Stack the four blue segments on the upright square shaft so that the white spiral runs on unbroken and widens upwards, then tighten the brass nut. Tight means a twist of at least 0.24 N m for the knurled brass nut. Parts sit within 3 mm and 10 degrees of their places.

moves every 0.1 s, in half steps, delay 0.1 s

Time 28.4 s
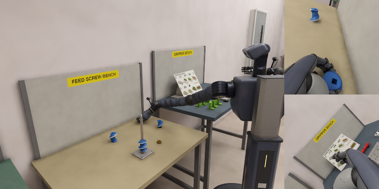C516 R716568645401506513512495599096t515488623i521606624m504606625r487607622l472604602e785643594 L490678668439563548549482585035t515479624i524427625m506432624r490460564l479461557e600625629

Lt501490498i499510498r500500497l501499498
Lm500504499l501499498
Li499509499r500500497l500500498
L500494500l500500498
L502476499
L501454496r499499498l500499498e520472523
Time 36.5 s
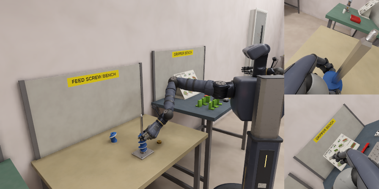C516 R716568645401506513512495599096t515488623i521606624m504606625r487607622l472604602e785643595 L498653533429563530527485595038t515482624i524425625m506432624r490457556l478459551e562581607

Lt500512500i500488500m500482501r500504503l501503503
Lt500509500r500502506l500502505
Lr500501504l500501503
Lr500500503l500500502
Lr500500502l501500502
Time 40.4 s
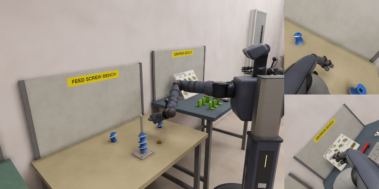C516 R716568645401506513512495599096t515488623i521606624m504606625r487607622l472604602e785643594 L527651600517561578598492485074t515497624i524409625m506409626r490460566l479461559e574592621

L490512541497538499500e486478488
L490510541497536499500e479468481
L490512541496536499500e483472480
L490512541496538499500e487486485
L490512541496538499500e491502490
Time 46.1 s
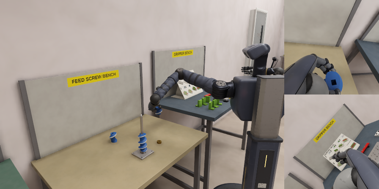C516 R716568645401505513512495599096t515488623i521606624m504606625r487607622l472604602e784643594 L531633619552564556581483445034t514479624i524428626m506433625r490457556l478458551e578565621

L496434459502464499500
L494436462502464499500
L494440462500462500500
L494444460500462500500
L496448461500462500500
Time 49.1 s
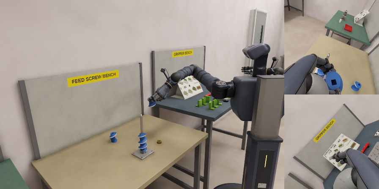C516 R716568645401506513512495599096t515488623i521606624m504606625r487607622l472604602e785643594 L516599563426563525517482597034t515479624i524428626m506434625r490457556l478458551e606565638

L494498466498460501500
L494498466500460500500
L494498466500460500500
L494498466500462500500
L494498466500462500500
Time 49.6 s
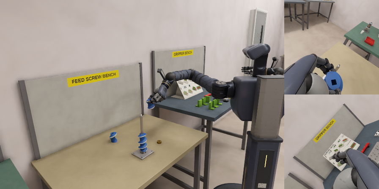C516 R716568645401506513512495599096t515488623i521606624m504606625r487607622l472604602e785643595 L514599553423563497482483597034t515479624i524428626m506434625r490457556l478458551e601575639

L494498466500460500500
L494498466500460500500
L494500466501462502500
L494498466501462502500
L494498466502462499500
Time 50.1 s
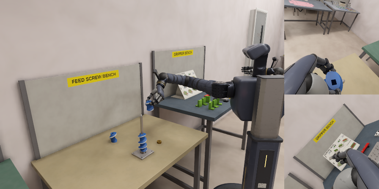C516 R716568645401506513512495599096t515488623i521606624m504606625r487607622l472604602e785643595 L513598543429563470449483584034t515479624i524428626m506434625r490457556l478458551e590587634

L492498467502464499500
L492500469500468500500
L494500475500474500500
L499498484500482500500e478500482
L501498491500490500500e489496491
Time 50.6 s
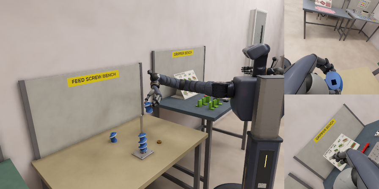C516 R716568645401506513512495599096t515488623i521606624m504606625r487607622l472604602e785642594 L511598536440563452428483568034t515479624i524428626m506434625r490457556l478458551e579591627

L501498497
hold
hold
L482500497t501488498
L463500495502502499500
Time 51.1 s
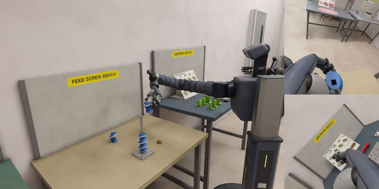C516 R716568645401506513512495599096t515488623i521606624m504606625r487607622l472604602e784643594 L510598535440563451427483566034t515479624i524428626m506434625r490457556l478458551e578590625

L454500493501502497500
L454502493501502497500
L463506495
L474510498
L487514500
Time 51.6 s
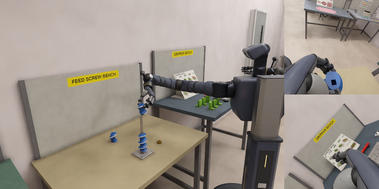C516 R716568645401506513512495599096t515488623i521606624m504606625r487607622l472604602e784643594 L500600534441565452428483567034t514479624i524428626m506434625r490457556l478458551e572590619

L497518499
L500520500e501500502
L500520500e503502503
L500520500e503504503
L502524499
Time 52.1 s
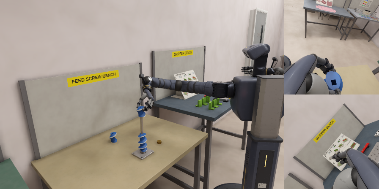C516 R716568645401506513512495599096t515488623i521606624m504606625r487607622l472604602e785643594 L499605534440565452428483567034t514479624i524428626m506434625r490457556l478458551e572591620

L503534501
L502544499
L500562500
L500576500e505522503
L500584500e508522504
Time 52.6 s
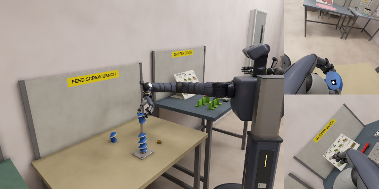C516 R716568645401506513512495599096t515488623i521606624m504606625r487607622l472604602e785643594 L499619534441565452428483567034t515479624i524428626m506434625r490457556l478458551e574596621

L500580500
L500564500
L500548500
L500532500
L500520500
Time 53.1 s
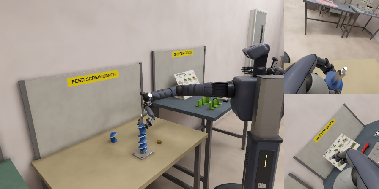C516 R716568645401506513512495599096t515488623i521606624m504606625r487607622l472604602e785643594 L499635534440564452428483567033t514479624i524428626m506434625r490457556l478458551e575602621

L500510500
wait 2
Lt501494499i499505499m500501499
Lt499500500i499500500m500501500
Lt500502500i500499500m500498500
Lt500503500i500497500m500497500
Lt500504500i500496500m500496500
Lt500507500i500493500m500489501r500501502l500501501
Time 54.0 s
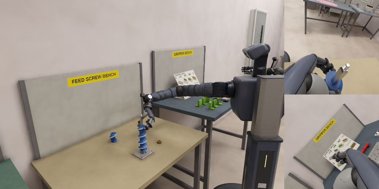C516 R716568645401506513512495599096t515488623i521606624m504606625r487607622l472604602e784643594 L499636534440565452428483567039t515482624i524425626m506431625r490457556l478458551e575602620

Lt500513500i500488500m500483501r500504504l501502505
Lt500510500r500501505l500501503
Lm500491500r500501503l501501505
Lr500499504l501501504
Lt501500500l501501504
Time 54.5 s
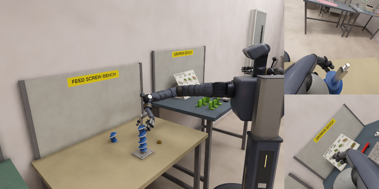C516 R716568645401506513512495599096t515488623i521606624m504606625r487607622l472604602e784643594 L499636534440565452428483567066t514494624i524413626m506414625r490459561l478460556e575602620

Lr500499503
Lr500500502
Ll500500501
Lr500501501
Lr500501501
hold
L504496507t500504500i500496500m500495500
L511488522
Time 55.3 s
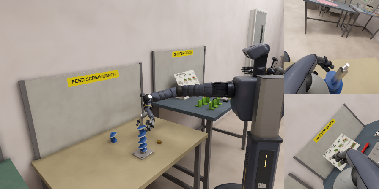C516 R716568645401506513512495599096t515488623i521606624m504606625r487607622l472604602e785643594 L499636534440565452428483567066t515494624i524412626m506413625r490460566l479461560e575602621

L525478538
L539468551m500499500e545482543
L534474563500508500500e552484545
L510492572500522500500
L485512574498530501500
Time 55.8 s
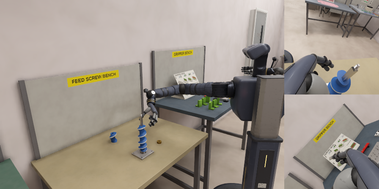C516 R717568645401505513512495599096t515488623i521606624m504606625r487607622l472604602e784642594 L506631546438565455431483570074t515498624i524409626m506408625r490460566l479461560e587600631

L469524568499534503500
L461530564499536503500
L458532559499536503500e518498511
L453532552501536502500e508496506
L451536545501536502500e497500499
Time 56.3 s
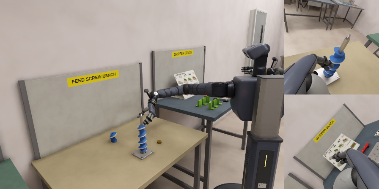C516 R716568645401506513512495599096t515488623i521606624m504606625r487607622l472604602e785643594 L496637565426563476457483589074t515498624i524409626m506408625r490460566l479461560e593602634

L444538536499536503500e489504493
L439542527499536503500e477494488
L436544518501536502500e464492480
L433544513501536502500e454486473
L429546507501536502500
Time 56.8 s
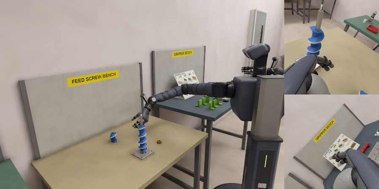C516 R716568645401506513512495599096t515488623i521606624m504606625r487607622l472604602e784642594 L480648574421562501488483598074t515498624i524409626m506409625r490460566l479461560e586601630

L425550502501536502500
L424548499501536502500
L427546495501534502500
L439538494501528502500
L454528493501520502500
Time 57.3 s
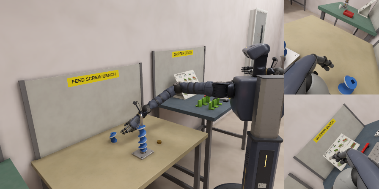C516 R716568645401506513512495599096t515488623i521606624m504606625r487607622l472604602e784643594 L461661575424560526520483597074t515498624i524409626m506409625r490460566l479461560e566590612

L472518496501514502500
L487508500
hold
hold
hold
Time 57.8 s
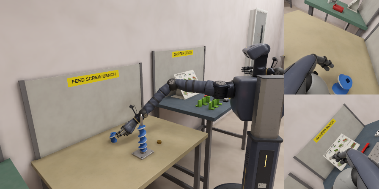C516 R716568645401506513512495599096t515488623i521606624m504606625r487607622l472604602e784643594 L456664575426559532528483595074t515498624i524409626m506409625r490460566l479461560e559584601

Re500500500 L491504499e511538522
L482510502e519574534
L479514507e524592530
L478520511502500499500e524602516
L472528511e515604489
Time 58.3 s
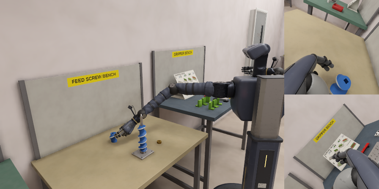C516 R716568645401506513512495599096t515488623i521606624m504606625r487607622l472604602e785643594 L452666576426559532528483595074t515498624i524409626m506409625r490460566l479461560e563602607

L465534509
L462532506500498500500
L464528505
L471518501
L480512496
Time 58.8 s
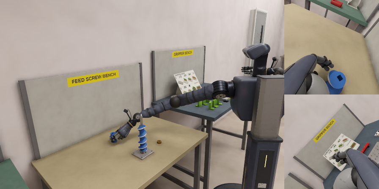C516 R716568645401506512512495599096t515488623i521606624m504606625r487607622l472604602e784643594 L443674579426559532527482595074t515498624i524409626m506409625r490460566l479461560e562620592

L490506495
hold
hold
L500500500t500497500i500502500m500503500
Lt500489500i500510500m500512500
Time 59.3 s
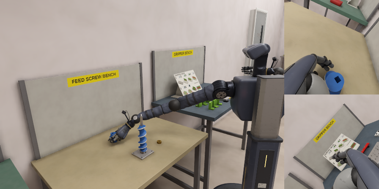C516 R716568645401506513512495599096t515488623i521606624m504606625r487607622l472604602e784643594 L441675578426559532527482595074t515498624i524409626m506409625r490460566l479461560e561621587

Lt500488500
Lt500489500i500510500m500512500
Lt500490500i500511500m500512500
Lt500491500i500512500m500512500
Lt500491500i500513500m500513500
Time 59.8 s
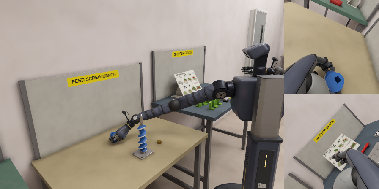C516 R716568645401506513512495599096t515488623i521606624m504606625r487607622l472604602e784643594 L441675578426559532527482595042t515482625i524424626m506426626r490460566l479461560e561621587

Lt500501500i500505500m500502500
Lt500497499i499503499m500499499l500500499
Lt501491498i498503498m500500498r500500497l500500497
Lt501488498i499504498m500503498l501500497
Lr500500497
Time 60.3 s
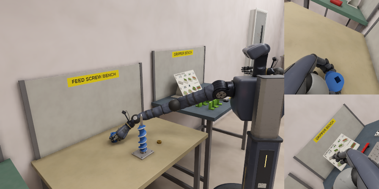C516 R716568645401506513512495599096t515488623i521606624m504606625r487607622l472604602e784643594 L441675578426559532527482595036t515480624i524427626m506431625r490460564l479461558e561621587

Lt501489498i499509499m500506499r500500497l501499498
L500498500l500500498
Lm500505499r500500497l500500498
Lt502489498r500500497l500500498
hold
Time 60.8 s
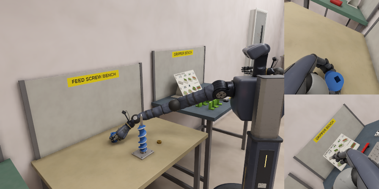C516 R716568645401506513512495599096t515488623i521606624m504606625r487607622l472604602e784643594 L441675578426559532527482595035t515480624i524428626m506432625r490460560l479460554e561621587

L500488500t502488498r500499497l500499498
L500468500e506492527
L505444494499502498500e510484545
L510424486r499499499l500499499e512468559
L516410472497506499500e509446562
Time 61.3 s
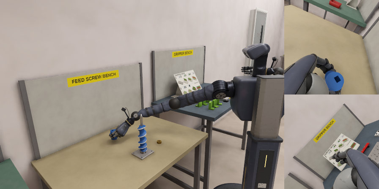C516 R716568645401506513512495599096t515488623i521606624m504606625r487607622l472604602e784642594 L442665577427560533527482594035t515480624i524428626m506432625r490459557l479459552e562617596

L525406459496510499500
L528404449493512498500r500498499l500499499
L531406446493512498500
L530404449495512497500
L531404451495512497500
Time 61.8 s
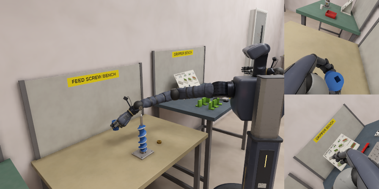C516 R716568645401506513512495599096t515488623i521606624m504606625r487607622l472604602e784643594 L450640564431563537536486592035t515480624i524428626m506432625r490457556l478458551e563603606

L530404449495512497500
L531406446496514499500
L537410443496516499500
L541414443497518499500
L546418440499520498500
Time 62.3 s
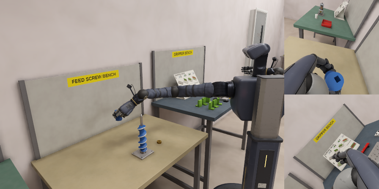C516 R716568645401506513512495599096t515488623i521606624m504606625r487607622l472604602e784643594 L459616550438566542548489587035t515480624i524428626m506432625r490457556l478458551e561598603

L551424436499522498500
L561434433502526499500
L568446430504532501500
L572462429506536500500
L575478432508538500500
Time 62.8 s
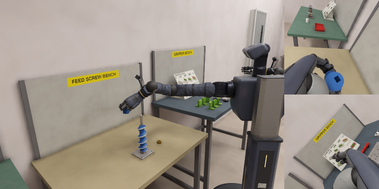C516 R716568645401506513512495599096t515488623i521606624m504606625r487607622l472604602e784643594 L476600534451565558568487572035t515480624i524428626m506432625r490457556l478458551e554592589

L575494437509536501500
L571504444509536501500
L559508454508532500500
L544508465508524500500
L529506478506514500500
